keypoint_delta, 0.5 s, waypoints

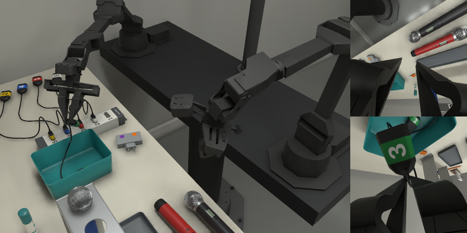R -304 615 725, -11 63 -77, 99 11 -5, 6. L 64 586 573, -27 95 11, -14 8 -99, 26. Camera 812, 0 64 77, 100 0 0

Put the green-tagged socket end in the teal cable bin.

R511573488512524522502523523 L499500500500499505499500496
